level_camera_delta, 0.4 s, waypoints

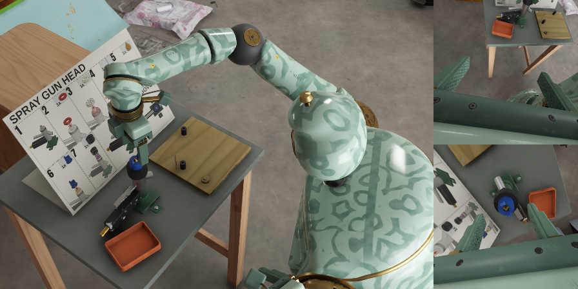R -185 924 795, 0 100 -1, 60 -1 -80, 68. L 40 809 382, -47 65 60, 79 1 62, 110. Base. Camera 1125, 0 75 66, 100 -1 0

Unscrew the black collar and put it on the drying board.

R498566499500536500500 L500500500 B500500500
